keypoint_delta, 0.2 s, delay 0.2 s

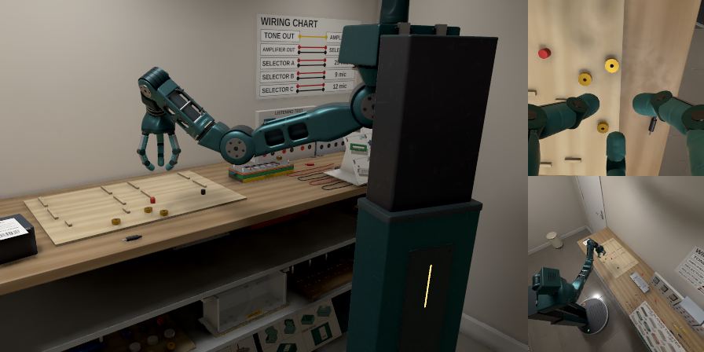R -288 334 1189, -1 100 0, 17 0 -98, 36, tips 0 -26 153, 23 13 153, -23 13 153. Base. Camera 503, 1 29 96, 100 -2 0

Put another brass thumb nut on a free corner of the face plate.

R501531502500499505502499496t500501500i500500500m501499500 B500500500
